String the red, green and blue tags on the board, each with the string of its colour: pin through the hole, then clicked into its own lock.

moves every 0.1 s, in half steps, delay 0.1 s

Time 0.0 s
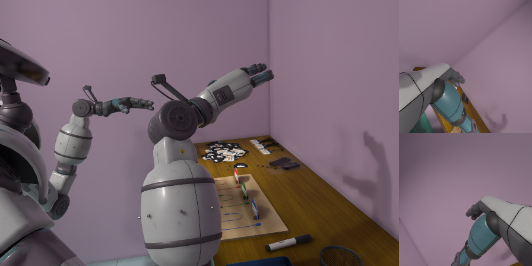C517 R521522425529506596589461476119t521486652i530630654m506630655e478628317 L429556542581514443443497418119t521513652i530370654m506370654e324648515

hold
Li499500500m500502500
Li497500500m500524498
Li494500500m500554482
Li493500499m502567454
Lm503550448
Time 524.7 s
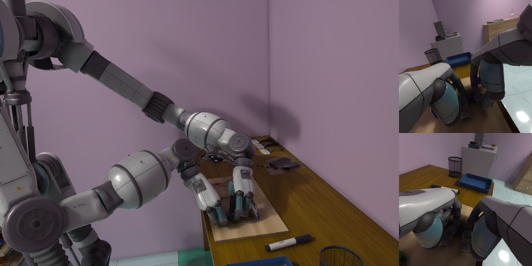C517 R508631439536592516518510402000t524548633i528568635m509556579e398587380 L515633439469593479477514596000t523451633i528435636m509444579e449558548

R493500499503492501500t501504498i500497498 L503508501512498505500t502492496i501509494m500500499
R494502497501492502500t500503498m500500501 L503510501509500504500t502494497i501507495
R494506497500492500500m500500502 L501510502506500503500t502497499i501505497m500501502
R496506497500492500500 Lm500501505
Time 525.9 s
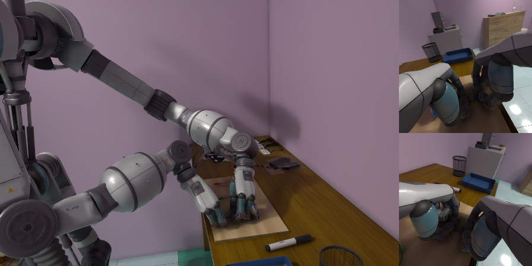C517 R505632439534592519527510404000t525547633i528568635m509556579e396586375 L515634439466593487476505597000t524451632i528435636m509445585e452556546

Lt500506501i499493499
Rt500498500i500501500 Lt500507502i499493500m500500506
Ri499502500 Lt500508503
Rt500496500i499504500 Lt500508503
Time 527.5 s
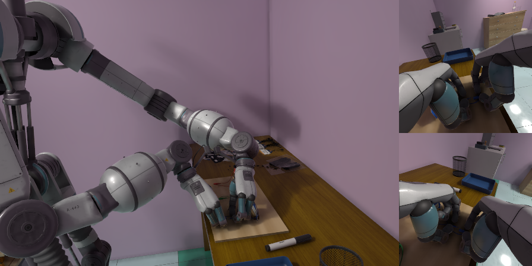C517 R505631439534592519526510404000t524544633i527573636m509556580e396586375 L515633439465593487476505597000t524457633i527427635m509445593e452555546

R508498502i500500499m500499504 L504506503500498500500
R505504502i500499499m500500507 L503510505t497505502
R503506501m500500507 L502512504
R500508500m500500507 L500512504
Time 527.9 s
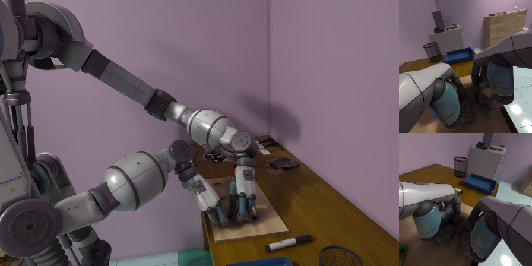C517 R506631439534592519527510404000t524544633i527573635m509555585e397585375 L516633439466593487475505597001t525458634i527427635m509445593e452555546

Rm500499506
Lt496504502
hold
Lt496504502
hold
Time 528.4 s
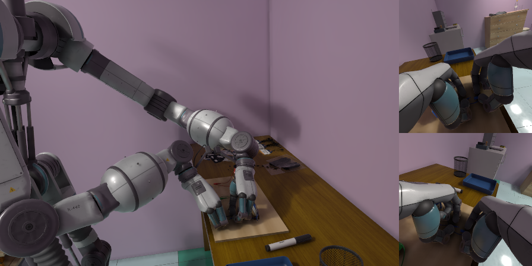C517 R506631439534592519527510404000t524544633i527573635m509554592e397586375 L515634439466593487475504597001t525457633i527427635m509445593e452555546

R501506502t500501500i500499500m500500501 Lt498501501i500502500
Rt500504500i501496500 Lt499496500i500505500
R502504504 L504510503
R502504504t500504500i500496501 Lt499496500i501505500
Rt500503500i500496501 Li501505500
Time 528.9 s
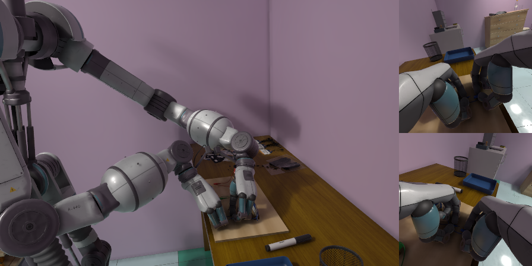C517 R506632439534592519527510404000t524547633i528569635m509554593e397586375 L516634440466593487475504597000t526454632i527431635m509445593e452555546

Rt500499500i499500500 Lt498498501i500505500
Rt500502498i500498498m500500498 Lt498498501i500505499
Rm500500496
Rt500503499i500497499 Lt499500500i501502499
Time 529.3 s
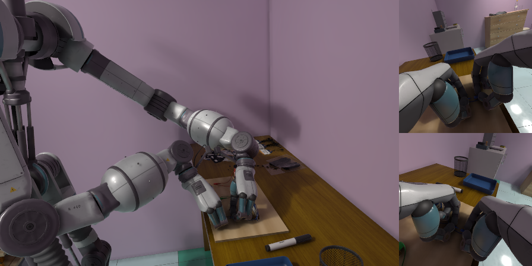C517 R507632439534592519527510404000t524547632i527568635m509554592e397586375 L516634440466593487475504597000t526452633i528435636m509445593e452555546

Rm500500496 Lt499497499i501505497m500500497
Rm500500497 Lt499495498i501507496m500501496
R500502500m500500497 L499504498t499494498i501507496
R500500500 L498502496m500500496
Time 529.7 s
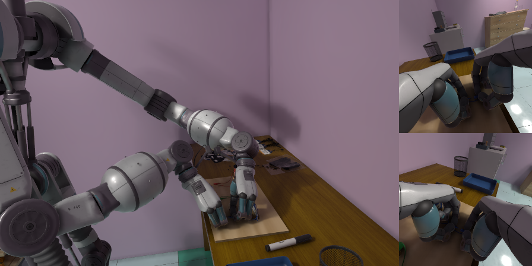C517 R507631439534592519527510404000t524547633i527568635m509554587e397586375 L516634440466593487475504597000t526453632i528435636m509445590e452555546

R497496499501498497500 L499498494m500500496
R496494500503498494500 L498494492500498500500m500500496
R494496501504498491500m500500498 L498494488t500495498m500500496
R494500501502496490500m500501497 L497500486502498499500t500497499i501505497m500500496
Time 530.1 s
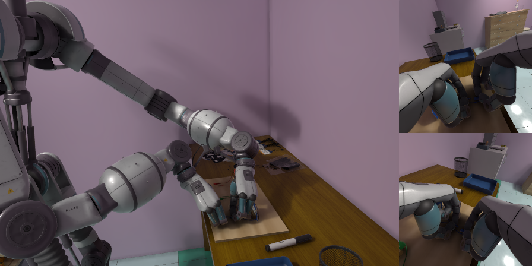C517 R506630439536591521529511405000t524547633i527568635m509554586e395586374 L516633438466593487474504597000t525452633i528435636m509446585e452556546

R496502500 L496506488503498501500t500498499i501504497m500500496
R500500500501500497500m500500498 L498510492i501504498m500499498e503498494
Rm500500499 L500510496e503498496
L499510498e500500496
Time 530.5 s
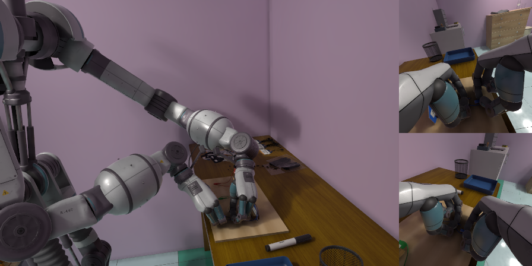C517 R506630439540589522530510405000t524547633i527568635m509555583e393586373 L515634436466593488473503596000t525453633i528436636m509445581e453555545

hold
Lt500496499i501505497
Lm500500499
R500502500 Lt500495498i501506496m500499498
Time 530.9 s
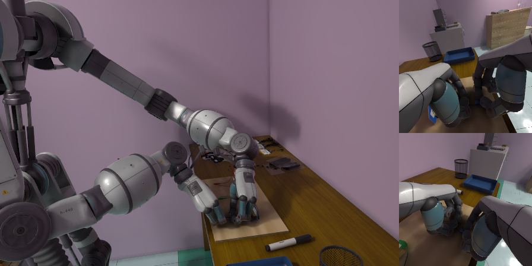C517 R506630440540589522530510405000t524547633i527568635m509555582e393586373 L515634436466593488473503596000t525453632i528436636m509445581e453555544

Lt500494498i501507496
L498506501497500499500
R502502499501500502500 L500504500
R502502499500502504500 L501500502495502498500
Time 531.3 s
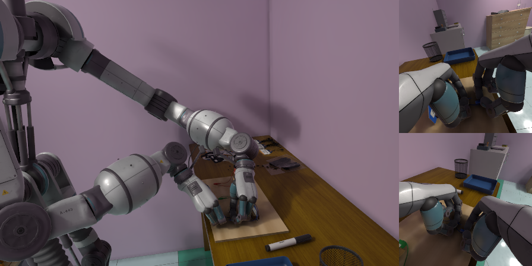C517 R506630440540589522530510405000t524547633i527568635m509555582e393586373 L515634436466593487473504596000t525453632i528436636m509444579e453555545

R503500496498506510500 L502498504491504496500
R506500494497512515500 L500498509489504492500i501506496m500500499
R506500494494514519500 L501498511490504490500t500497499i501504497
R504502495494512519500m500500499e532496526 L500500509491504491500m500501501
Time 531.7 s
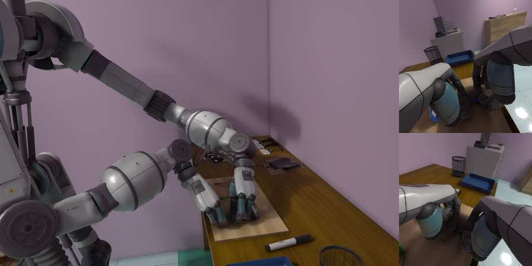C517 R506630438534592519523511403000t524547633i527568635m509555582e396586376 L516633437470594482476511596000t525452633i528436636m509444579e451557546

R503502496496508514500t500504499i501496498m500500498 L498502505494502494500m500501502
R503502496498504508500 Li501504498
R497502499m500501498 L500502500499500498500m500500502
Rt500502499i500497498m500500499
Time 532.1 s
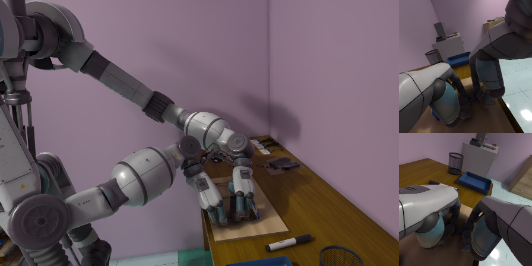C517 R506631438526595515518510402000t524548633i528568635m509555580e400586380 L516633438474594479478515596000t525453633i528436636m509445580e449558549

Rm500500501
hold
hold
hold
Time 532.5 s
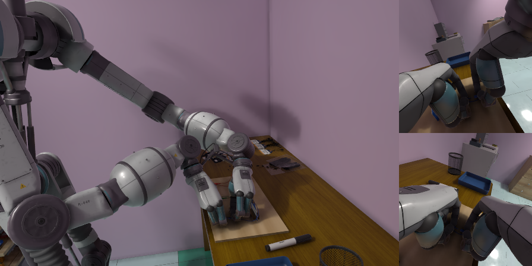C517 R506631438526595515518510402000t524547633i528568635m509555581e401586380 L516633438474594479478515596000t525452633i528436636m509445581e449558549

hold
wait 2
R501500502500502500500 L499502498
R503500501 L497502499
R503500501501502497500 L497502499500498500500
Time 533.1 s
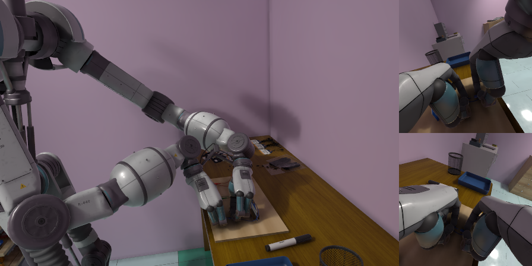C517 R506631438526595515517510402000t524547633i528568635m509555581e401586380 L516633438474594479478515596000t525452633i528436636m509445581e449558549

R503500501501504497500 L498502501
L496502500498498501500i500504497
L496502500498498501500t500496499i501505497m500500499
L498502501500498500500t500495498i501506496m500500498
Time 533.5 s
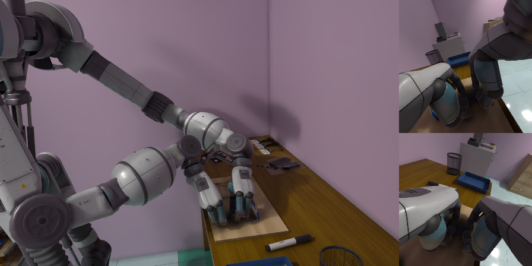C517 R507631438528595515516511402000t524547633i528568635m509555581e401586381 L516633438474594479477515596000t525452633i528436636m509445581e448558549

hold
Lt500494497i501507495
Li501508495m500500499
R501500502499500498500
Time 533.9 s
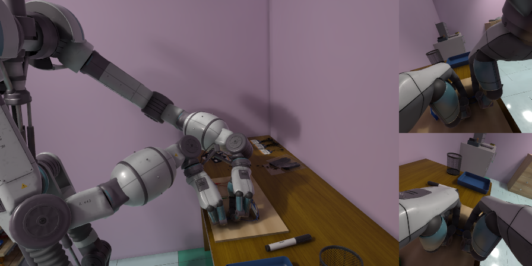C517 R507631438528595515516510402000t524547633i528568635m509555581e401586381 L515633438474594479476515596000t525452633i528435636m509445580e448558550

L499502498
R503502501501500497500 L497502499
hold
R502500499500500496500 L497502499
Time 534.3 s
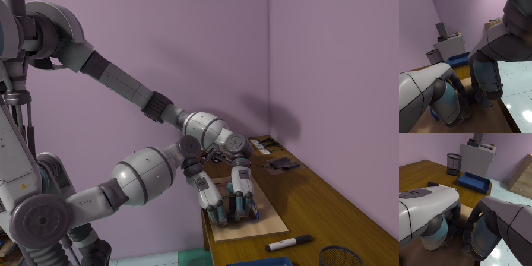C517 R507631438529595514516510402000t524547633i528568635m509555581e400586381 L515633438474594479476515596000t524452633i528435636m509445579e448558550

Rt501503498i500498499m500500501
hold
Rt501504498 L497502499
hold
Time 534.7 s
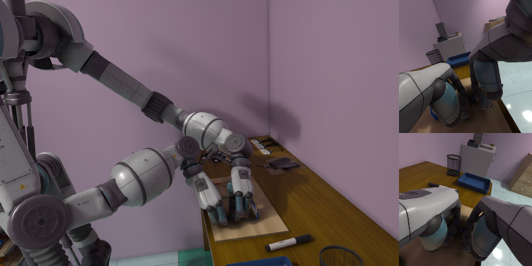C517 R507631438531594514516510402000t524547633i528568635m509555581e400586381 L515633438474594478476515596000t524452633i528435636m509445579e448558550

hold
Rm500500499
hold
hold
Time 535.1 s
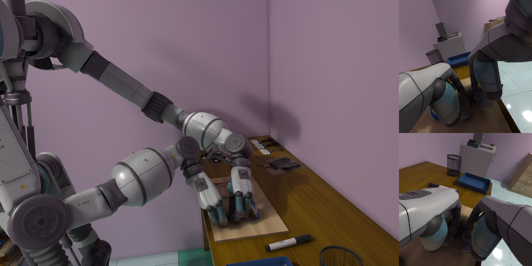C517 R507631438531594514516510402000t524547633i528568635m509555582e400586381 L515633438474594478476515596000t524452633i528435636m509445579e448558550

hold
Ri500497499
Rt502505498i501496499m500500499
Rt502506497i501495498m500500498
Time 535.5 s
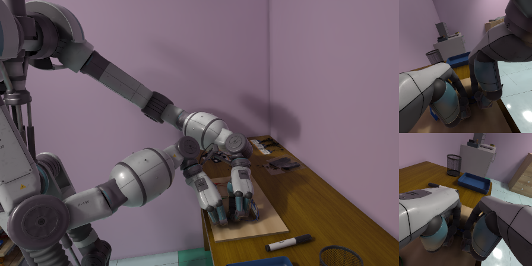C517 R507631438531594514516510402000t524548633i527568635m509555581e400586381 L515633438474594478476515596000t524452633i528435636m509445579e448558550

R503502501
R503504501t502507497i501494497
hold
hold
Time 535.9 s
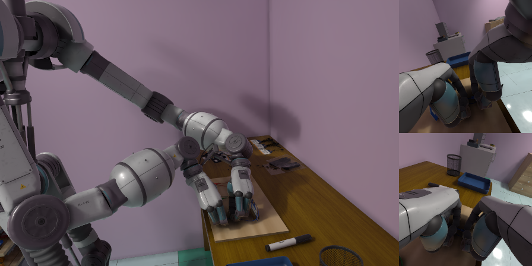C517 R507631438531594514516510402000t524548633i528568635m509555579e400586381 L515633438474594478476515596000t524452633i528435636m509445579e448558550

hold
Lt501492496i502510494
L497502499t502485492i503516490m500500501
L496502500t503479488i505521485
hold
L495502498i505521484m500500499
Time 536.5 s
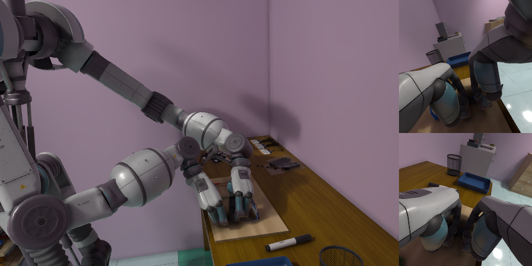C517 R507631438531594514516510402000t524548633i528568635m509555579e400586381 L515633438474594478476515596000t524452633i528435636m509445580e448558550

Li505522484
hold
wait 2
Rt502508496i501492496
R505502502t502509495i502491495
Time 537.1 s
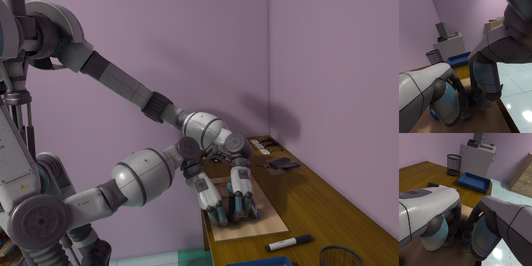C517 R507631438531594514516510402000t524548633i527568635m509555579e400586381 L515633438474594478476515596000t524452633i528436636m509445579e448558550

hold
R507502501m500501499
hold
hold
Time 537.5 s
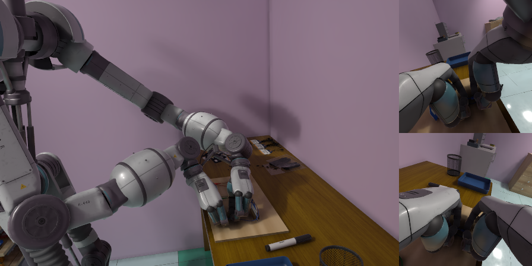C517 R508631438531594514516510402000t523548633i528568635m509556579e400586381 L515633438474594478476515596000t524452633i528436636m509445579e448558550

hold
R507500501500502500500t504513493i502488492
Rt504514493i502487492
R510500502500502500500i502486492
R510500502
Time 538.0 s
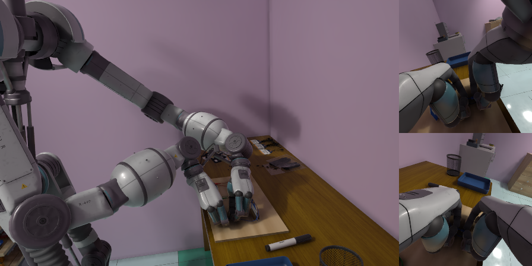C517 R508631438531594514515510402000t523548633i528568635m509556578e400586382 L515633438474594478476515596000t524452633i528435636m509445579e448558550

R510500502502502499500
hold
hold
R506502503500502500500
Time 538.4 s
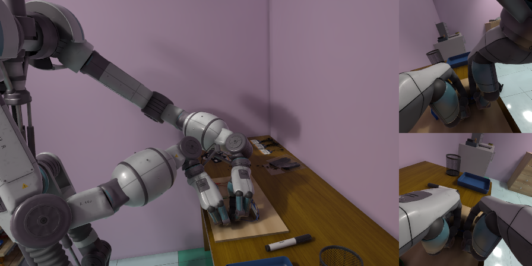C517 R508631438531594514514510401000t523548633i529568636m509556578e400586382 L515633438475594478476515596000t524452633i528435636m509445579e448558550

R506502503500506500500 L492504498500498500500
R506502503500508500500
R506502503500508500500 L490504498500498500500
R506502503500506500500 L490504498500498500500
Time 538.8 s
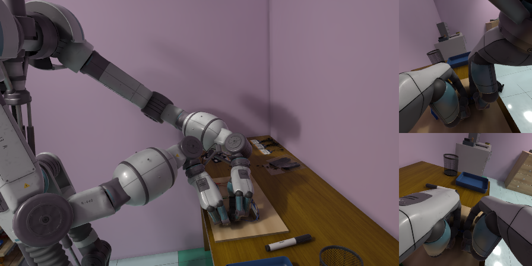C517 R509631438532594513509510401000t523548633i529568636m509556578e401587384 L515633438475594478475515595000t524452633i528436636m509445579e448558551

R506502503500506500500
hold
hold
R507502505t506517491i501484490
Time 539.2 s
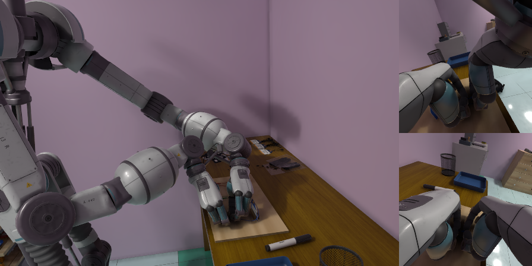C517 R509631438532594512506510401000t523548633i529568636m509556578e401587386 L515633438475594478474515595000t524452633i528435636m509445579e447559551

Rt507521488i503480486
R510502506t507522487
R511502508i503479485
Ri505479486e513496502
hold
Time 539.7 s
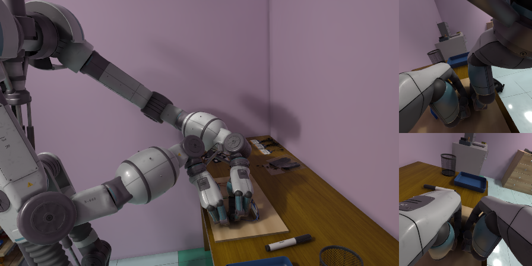C517 R509631439532594511506510401000t522548633i527568636m509556578e401587386 L515633438475594478474515595000t524452633i528435636m509445579e447559551

hold
hold
R507502505500502500500 L491504496498498501500
R509502504500504500500
R509502504500504500500 L491504496501498502500
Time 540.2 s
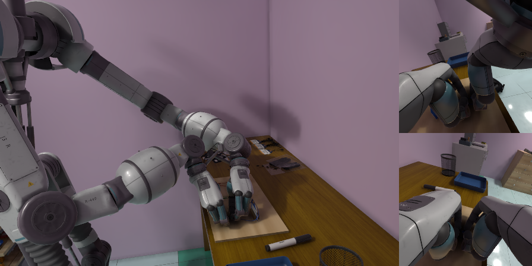C517 R509631439532594511505510401000t522548633i527568636m509556578e402587386 L515633438475594478473516595000t523452633i528436636m509445579e447559552

R509502504500504500500 L491504496
hold
R509502504
hold
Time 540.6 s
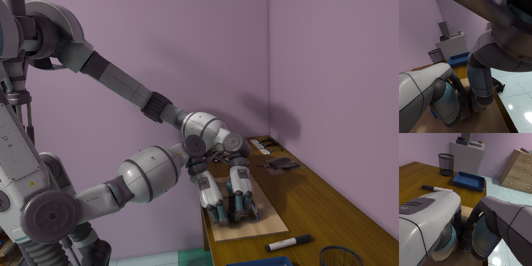C517 R509631439533594510502510401000t522548633i527568636m509556578e402587387 L515633438475594478472515595000t523451633i528435636m509445579e447559552

hold
L488504495
R511502503t509522487
hold
hold
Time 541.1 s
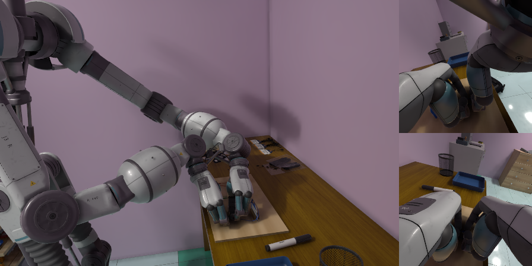C517 R509631439533594510502510401000t522548633i527568636m509556578e403587388 L515633438475594478472515595000t522451633i528435637m509445579e447559552

hold
R511502503 L488504495
L486504494
R511502503t505522486
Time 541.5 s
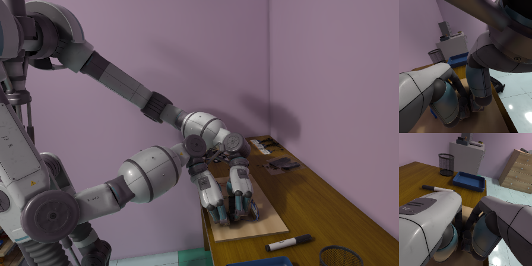C517 R510631439533594510502510401000t523548634i527568636m509556578e403587388 L515633438475594478472515595000t522451632i528435637m509445579e447559552

hold
L488504495
R511502503
hold
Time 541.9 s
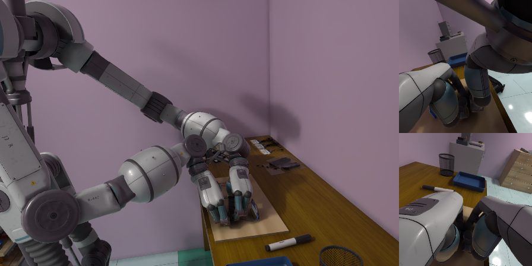C517 R510631439533594510502510401000t522548633i527568636m509556578e403587388 L514633438475594478472515595000t521451632i528435637m509445579e447559552

L488504495
R511502503
hold
hold
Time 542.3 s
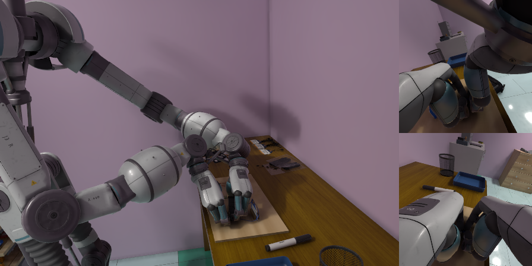C517 R510631439533594510502510401000t521548633i527568636m509556578e403587388 L514633438475594478472515595000t521451632i528435637m509445579e447559552

hold
R507502501501498502500 L491504496
R504502503501496502500 L496504497
R501502502500496500500 L501504497
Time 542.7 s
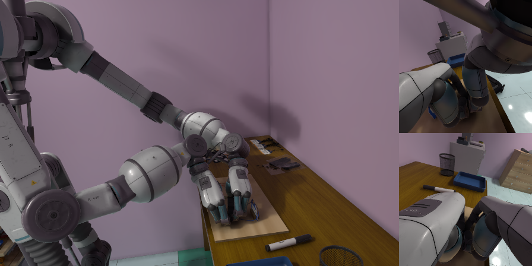C517 R510631439532594511503510401000t521548633i527568636m509556578e403587388 L514633438475594478472515595000t521451632i528435637m509445579e447559552

R498502501500496500500 L504504498503502501500
R496502500501496502500 L506504499
R496502500501496502500 L509504500
R496502500
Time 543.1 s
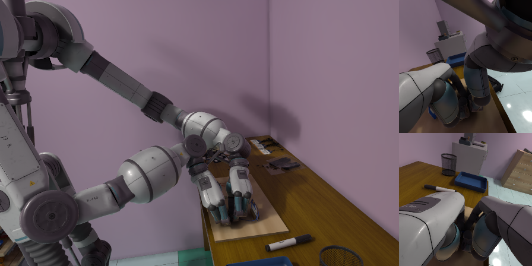C517 R510631439532594512505510401000t522548633i527568636m509556578e403587387 L514633438474594479473514595000t521451632i528436637m509445579e447558551

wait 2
Rt504519489i504482488 Lt505482491i504519486m500499500
Rt504516491i504485490 L504504500t505485492i504516488
Rt503514492i503486491 L503502501t504487494i503514490
R498502501t503513493i503488492 Lt504489495i503513491
Rt503512494i503489493 L503502501t504490495i503512491
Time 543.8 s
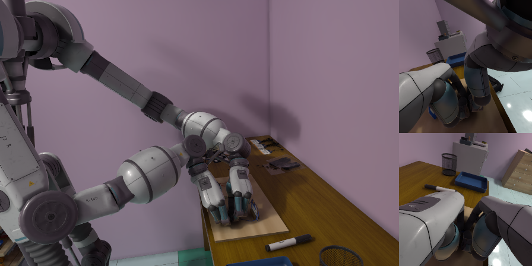C517 R510631439532594512506510401000t522548633i527568636m509556578e403586386 L514633438474594479473514595000t521451632i528436637m509444579e447558551

Rt502511494i501490494 Lt504490496i503512492
Rt500507496i498493496 Lt504491496i503511492
Rt500504498i498496498 Li502511493
Rt502506497i501494497 Lt504492496i502510493
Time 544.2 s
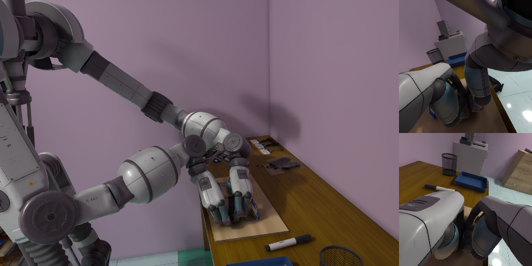C517 R510631439532594512506510401000t523548634i528568636m509556578e403587386 L514633438474594479473514595000t521451632i528436637m509444579e447558551

Lt503496498i501505495m500501503
Rt502508496i502493496 Lt501504500i497497497m500502509
Rt501507496i501494496 Lt502509502i499489499m499500510
Rt501506497i501495497 Lt502510502i499488499m499502510
